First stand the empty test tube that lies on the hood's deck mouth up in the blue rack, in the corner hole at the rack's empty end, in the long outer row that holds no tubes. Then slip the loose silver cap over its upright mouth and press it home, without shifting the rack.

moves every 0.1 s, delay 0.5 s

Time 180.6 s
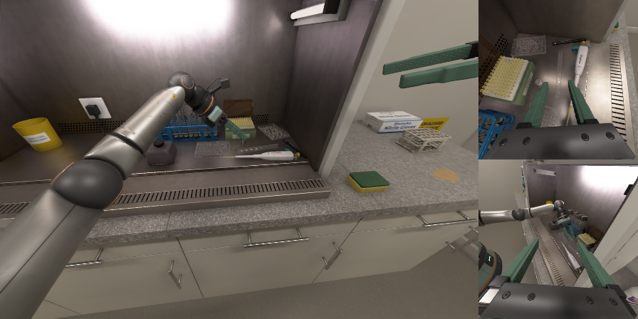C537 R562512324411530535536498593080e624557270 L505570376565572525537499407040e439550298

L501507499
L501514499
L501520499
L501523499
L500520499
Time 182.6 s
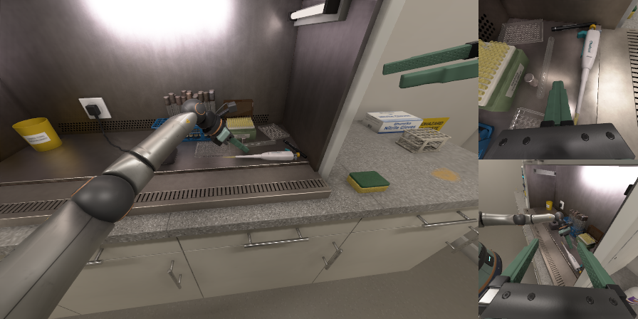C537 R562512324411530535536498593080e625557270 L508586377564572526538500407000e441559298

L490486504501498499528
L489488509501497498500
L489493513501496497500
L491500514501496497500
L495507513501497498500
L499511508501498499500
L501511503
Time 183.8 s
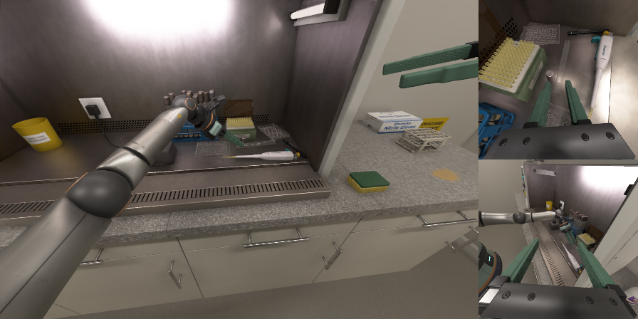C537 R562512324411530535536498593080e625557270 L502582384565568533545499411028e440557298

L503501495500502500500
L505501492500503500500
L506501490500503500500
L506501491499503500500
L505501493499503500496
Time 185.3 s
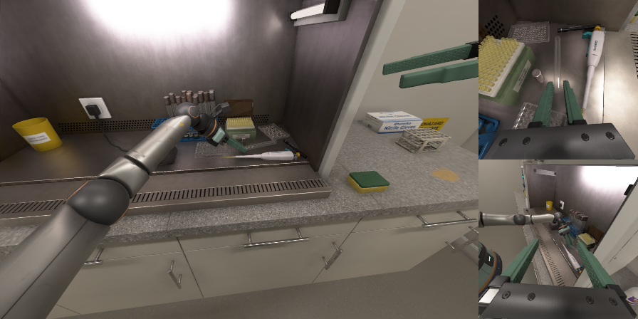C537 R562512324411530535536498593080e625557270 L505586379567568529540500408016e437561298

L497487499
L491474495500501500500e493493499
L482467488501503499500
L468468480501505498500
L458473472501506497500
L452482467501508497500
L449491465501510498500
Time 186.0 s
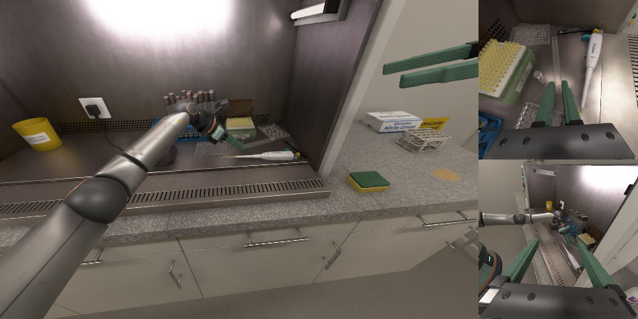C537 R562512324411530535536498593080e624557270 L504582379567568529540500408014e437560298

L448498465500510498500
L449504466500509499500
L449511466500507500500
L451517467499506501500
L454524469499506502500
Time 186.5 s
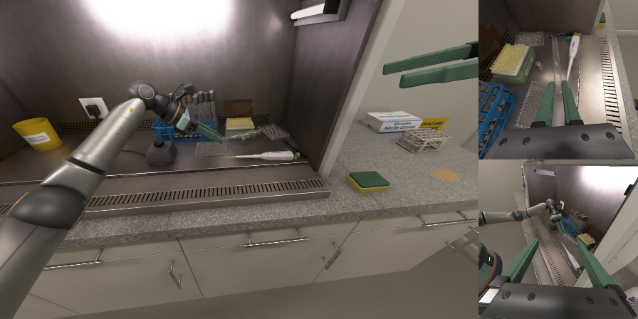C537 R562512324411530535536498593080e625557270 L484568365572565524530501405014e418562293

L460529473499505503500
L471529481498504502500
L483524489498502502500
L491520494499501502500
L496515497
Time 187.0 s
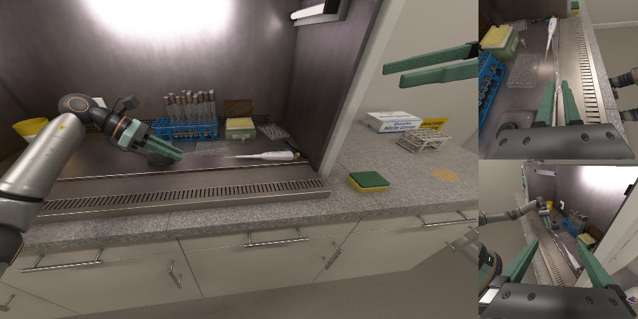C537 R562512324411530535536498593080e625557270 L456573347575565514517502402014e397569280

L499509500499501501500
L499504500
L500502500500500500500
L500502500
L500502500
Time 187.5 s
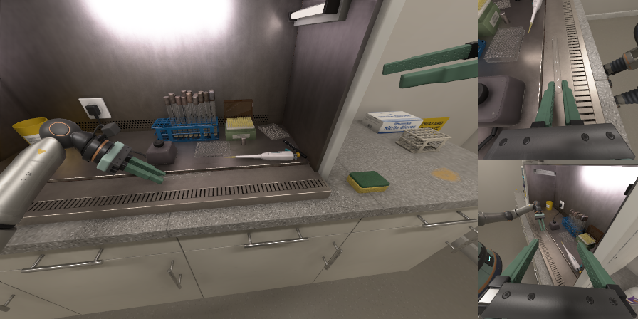C537 R562512324411530535536498593080e625557270 L445586339573568509512500401014e389575269

hold
L500500500
hold
L500500500500500500516
hold
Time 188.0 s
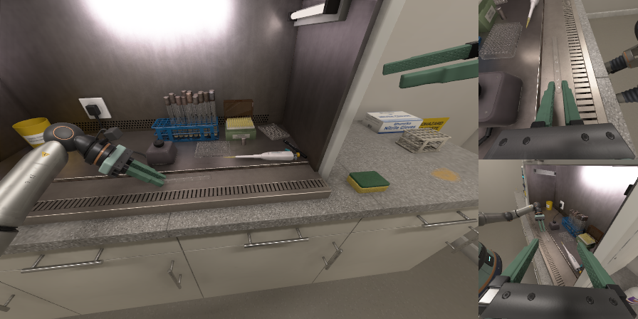C537 R562512324411530535536498593080e625557270 L444589339573568508511500401014e389575269

hold
hold
L500500500500500501500
L500498500499500504500
L501497500499500508500
L507495501498500515500
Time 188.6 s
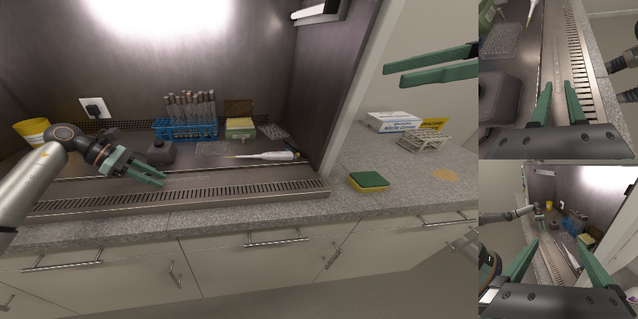C537 R562512324411530535536498593080e625557270 L444589338573568508512500401028e389576269

L513493502497500521500
L521493502496500525500
L526495503496499526500e527470530
L529497504497499526500e531464529
Re500499500 L530499504497500525500e536460527
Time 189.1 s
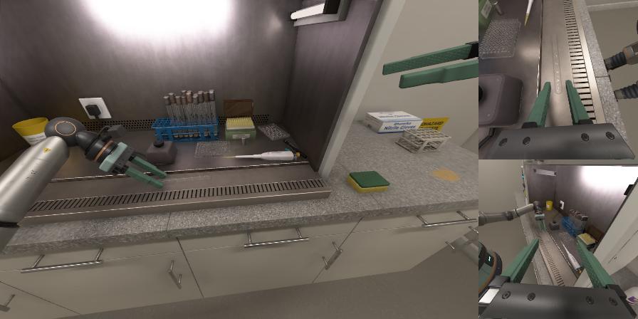C537 R562512324411530535536498593080e625557270 L444588339566575508512500401030e389574270

L529500504497500525500e544460525
L526501503497499525500e549462521
L519502502498499524500e547466514
L512502501498500522500e543472508
L505503501498500516500e532482504
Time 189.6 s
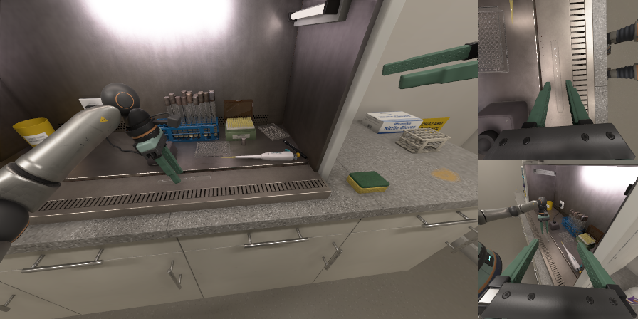C537 R562512324411530535536498593080e625557270 L456586340529596502513499401030e402558285

L501502501499500510500e518491501
L499501500
L500500500500500501500
hold
hold
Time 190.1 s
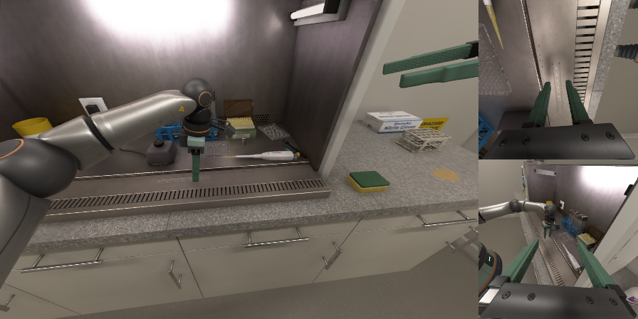C537 R562512324411530535536498593080e624557271 L468586342480598497514499401030e427539295

L500502500500500500500
L499504500e500497500
L499506500500500501500e499495498
L499506500e500496499
L500506500e500497499
Le499498499
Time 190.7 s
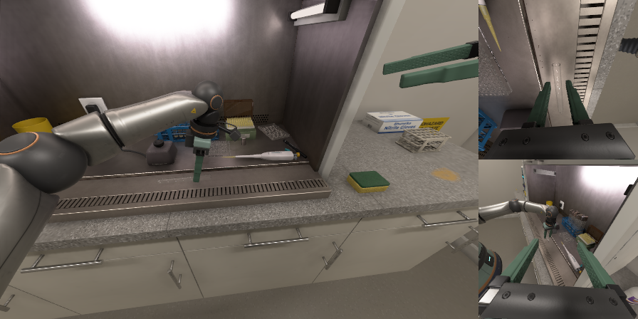C537 R562512324411530535536498593080e624557271 L468586342474596496514500401030e432536296

L501501500
hold
hold
L500500500500500500470
hold
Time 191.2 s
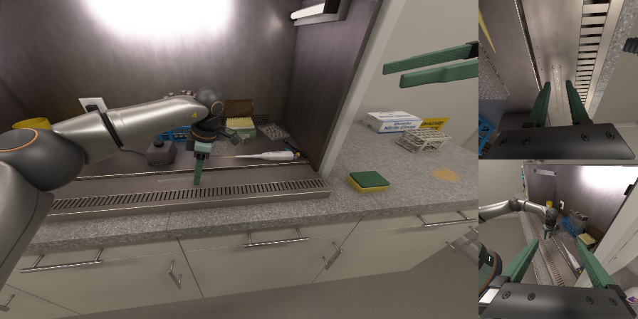C537 R562512324411530535536498593080e624557270 L468589342473596496514500401030e432535295

hold
hold
hold
hold
L499493500e500491497
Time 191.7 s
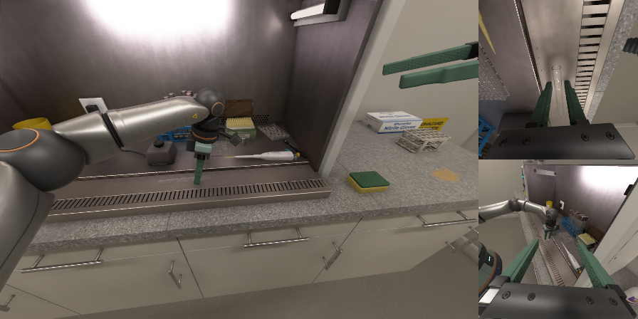C537 R562512324411530535536498593080e624557270 L468590342473596496514500401020e432535295

L498485501501500499500e501483496
L494474505504498499500e497480493
L487464510508495499500
L480459516514491498500
L476458521519487497500
L476466522521485496500
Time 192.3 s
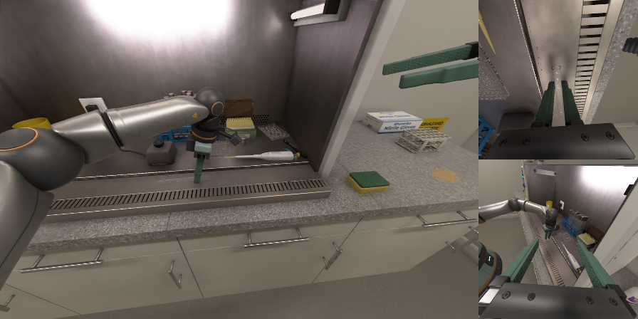C537 R562512324411530535536498593080e624557270 L468589342473596496514500401014e432533295

L477471523523483495500
L479476522522483493500
L481479521522484492500
L482481520522484492500
L482482520521484491500
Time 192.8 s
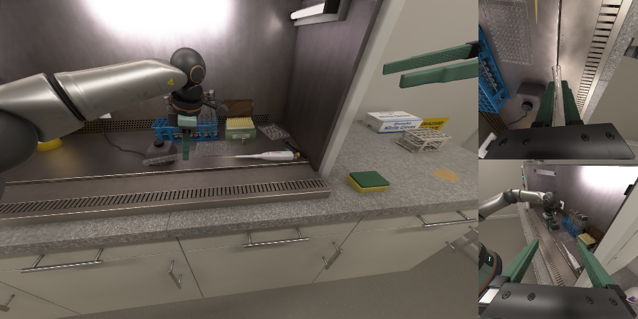C537 R562512324411530535536498593080e624557271 L460570349475596512527519406014e426522290

L483484520521485489500
L483484520521485488500
L482483521520485488500
L481483522520485487500
L479483524521486486500
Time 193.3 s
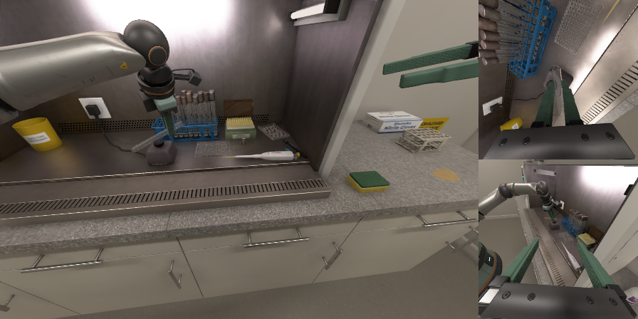C537 R562512324411530535536498593080e624557271 L448556361478587545558548434014e413518283

L478483525520487486500
L477483527520487484500
L477484528520488484500
L476485531521489483500
L477487531520491483500
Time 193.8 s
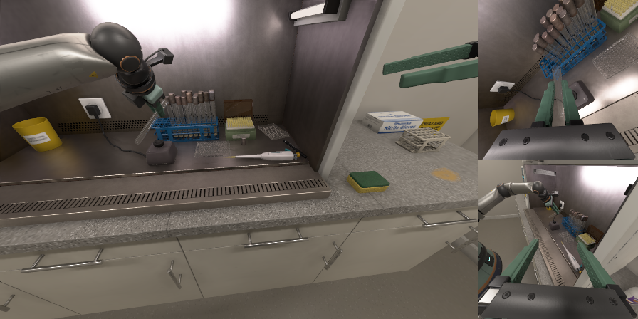C537 R562512324411530535536498593080e624557271 L439547372479569570583550475014e404520278

L480491526518493485500
L485496520515495488500
L491500513510497491500
L497502506506498495500
L499501502503499498500
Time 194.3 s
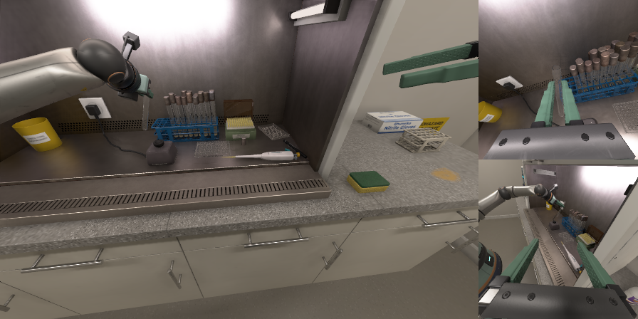C537 R562512324411530535536498593080e624557271 L426538388478545587596525512014e399526278

L500501500
hold
hold
L501503500
L502506499
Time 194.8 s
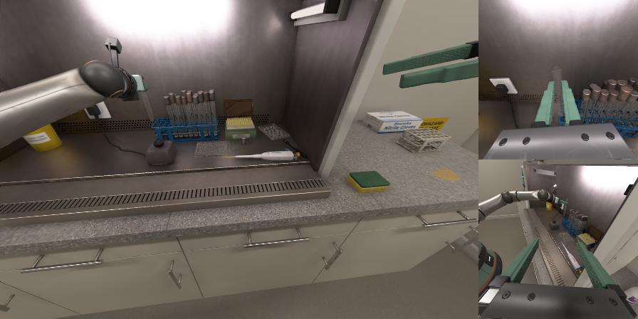C537 R562512324411530535536498593080e624557270 L419536397477528593597500523014e398532280

L502509499e499500499
L501511499500500501500
L501511500
L500512500
L500512500
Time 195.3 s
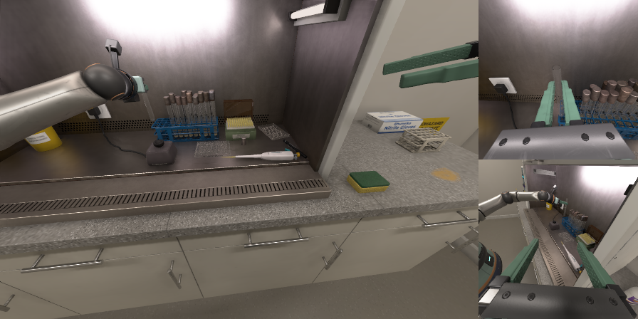C537 R562512324411530535536498593080e624557271 L419537397478527594597500523014e398533280

L500515500
L500520500
L500523500
L500522500
L500519500
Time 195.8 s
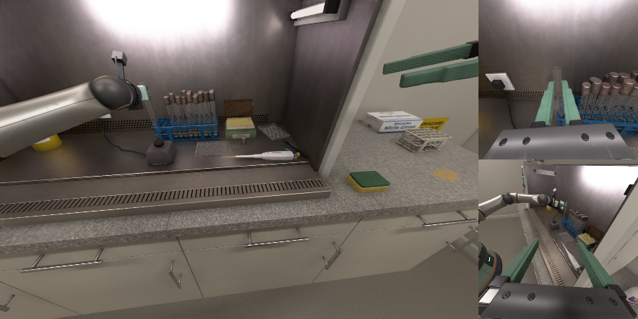C537 R562512324411530535536498593080e624557271 L420543397477527594597501523014e397534280

L500514500
L500509500
L500506500
L500503500
L500502501
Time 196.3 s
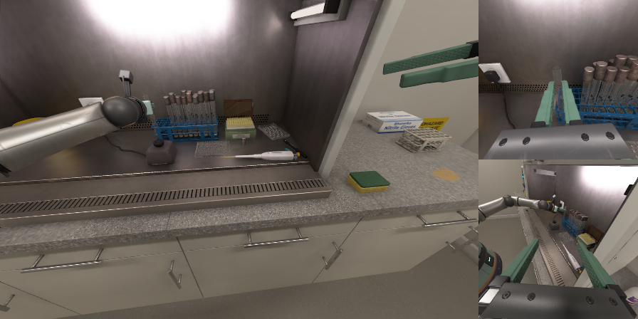C537 R562512324411530535536498593080e624557271 L420552397477527594597501523014e396540280

L500502501499500500500
hold
hold
L500502500500500500515
hold
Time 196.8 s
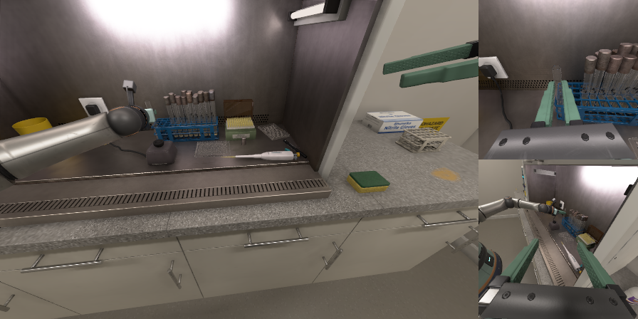C537 R562512324411530535536498593080e624557271 L420558397477527594597501523014e395542280

hold
hold
hold
hold
hold
hold
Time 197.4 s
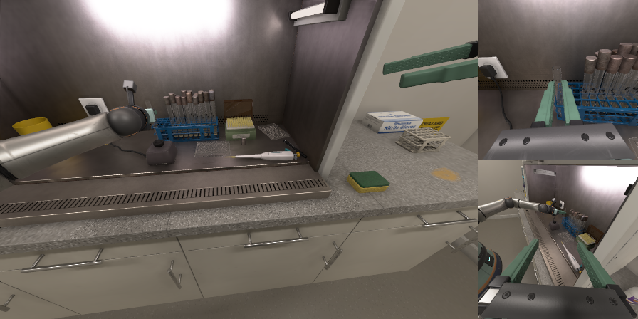C537 R562512324411530535536498593080e624557271 L420558397477527594597501523014e395542280

L500500499
L501500495e498496498
L504499489
L512497481498502500500
L522496476495504500500
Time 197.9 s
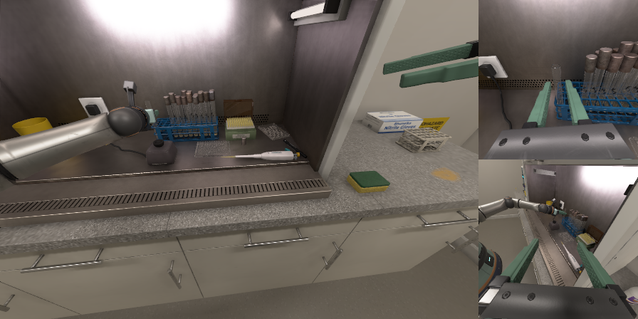C537 R562512324411530535536498593080e624557271 L420558397477527594597501523029e395542280

L540498481493506501500
L555503489492507501509e518489513
L562508496491508500500e527488519
L563508499491508500500e532490521
L562508500491508500500e535494521
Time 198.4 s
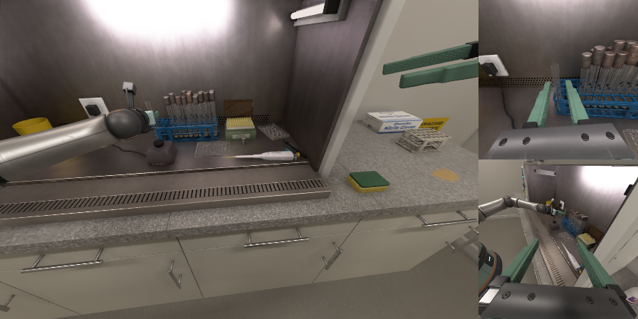C537 R562512324411530535536498593080e624557270 L423558392479528594598501522029e393541278

L563508501491508500500e539495520
L562508502492508499500e540497518
L561508503493508498500e541499516
L561509503494507498500
L559510504495506498500
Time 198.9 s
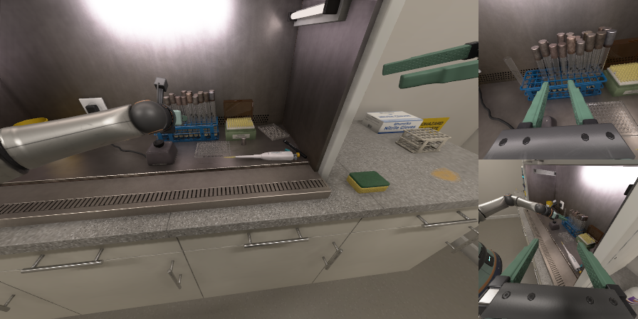C537 R562512324411530535536498593080e624557270 L448559386489540591599504510038e403536284

L552513505496505498500
L540514505497504499500
L524514504
L511511503500501499500
L503507502
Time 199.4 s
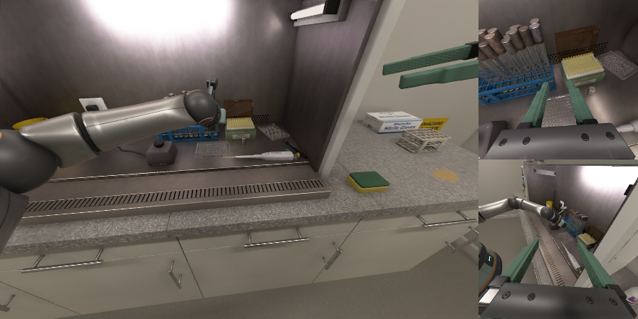C537 R562512324411530535536498593080e625557270 L486565388504555583600502493038e426535294

hold
hold
hold
hold
hold
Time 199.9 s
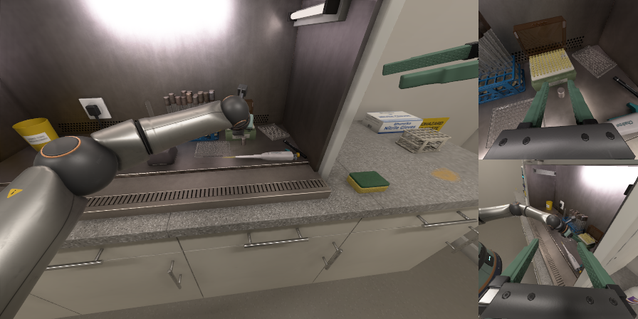C537 R562512324411530535536498593080e624557270 L504572390510559580599500487038e442539297

L500506501500500500494
L501513502
L502519502
L502522503
L501520503
L500514503
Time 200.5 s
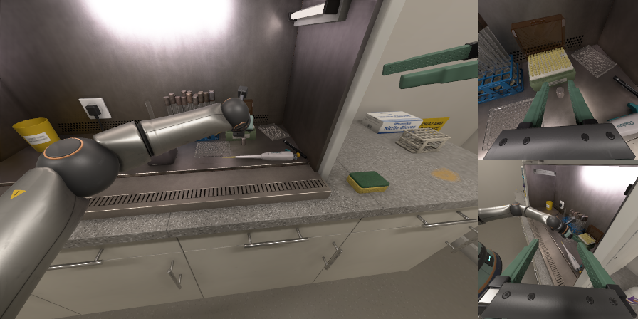C537 R562512324411530535536498593080e624557270 L505573390511559580599500487038e442539297

L500508502
L501504501
hold
L500500500
L500500500500500501468
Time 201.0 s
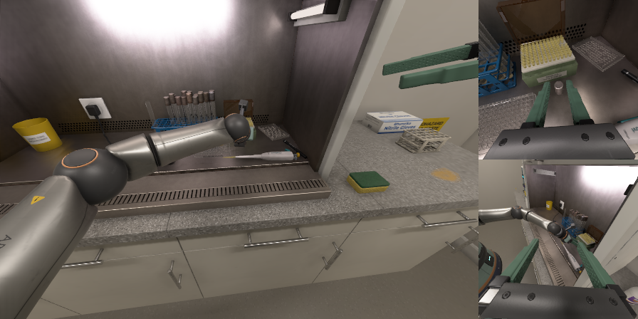C537 R562512324411530535536498593080e624557270 L505583391511559580599499487032e443544298

hold
L500500500
hold
hold
hold
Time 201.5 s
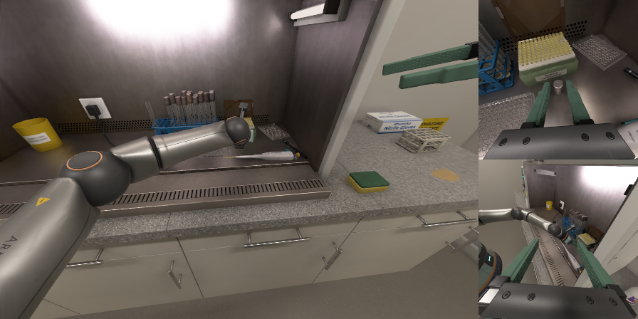C537 R562512324411530535536498593080e624557270 L506584392511559580599500487032e444546298

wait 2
L499494499
L497486499500499500500
L490476498501497500500
L480468496502494500500
L466463493503491500500
L456462491505489500500e471475493
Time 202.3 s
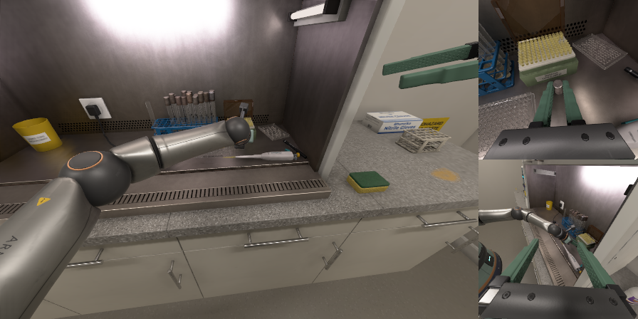C537 R562512324411530535536498593080e624557270 L506584392510559580599500487018e444546298

L449464491506486501500
L446468491506485501500
L444471492507484502500
L443474492508485502500
L442475492508486502500
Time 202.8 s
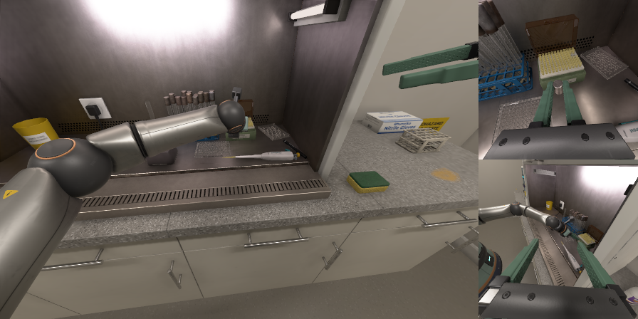C537 R562512324411530535536498593080e624557270 L497571390503557582600501496018e438538297

L441476493508487502500
L440478495508488503500
L440480496508488503500e475494485
L448485499507490502500
L458489502506492502500
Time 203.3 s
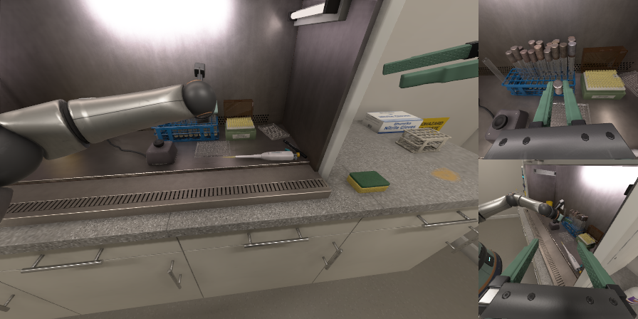C537 R562512324411530535536498593080e624557271 L467553385479544587597502523018e421529291

L470495505505495502500
L482499505503497502500
L493500503
L499500501501499500500
hold
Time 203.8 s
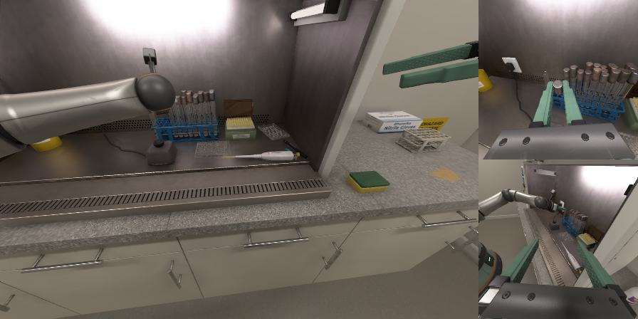C537 R562512324411530535536498593080e624557271 L435541383458530586590501544018e407526283

hold
hold
hold
L500500501
L499500504499500500500
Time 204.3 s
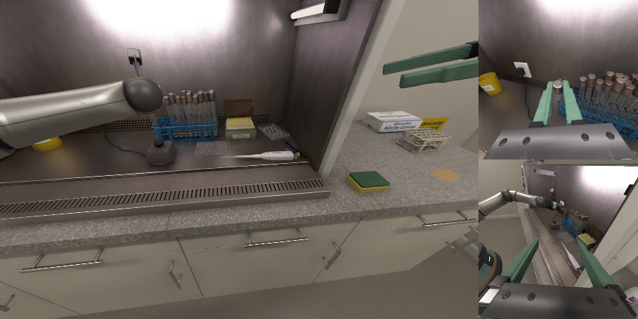C537 R562512324411530535536498593080e624557271 L426540384452524584587500549018e404527282

L498501505
L498502505
L498502505500500501500
L498502505
L497501505
L497501505
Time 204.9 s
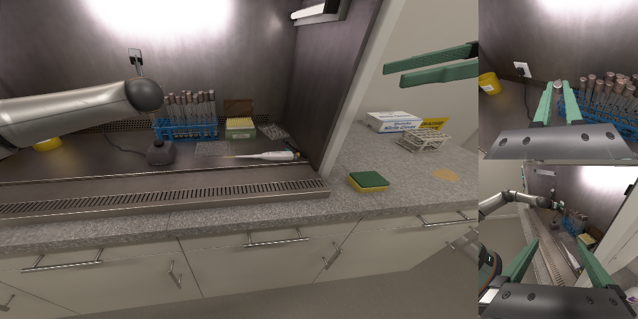C537 R562512324411530535536498593080e624557271 L426540386452525584587500549018e405528283

L498501505
L498501505
L498501505
L497501505
L497501505
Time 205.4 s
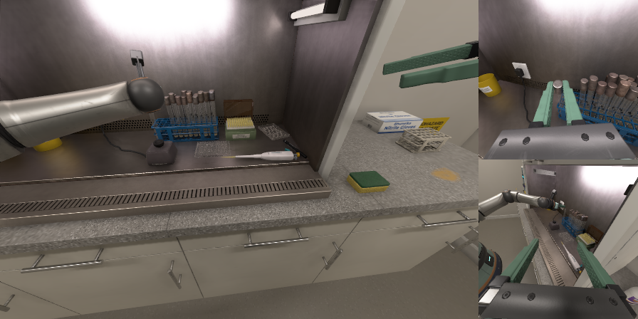C537 R562512324411530535536498593080e624557271 L424541388452525584587501549018e406528284

L498501504
L498501504
L497501505
L497501505
L497501505
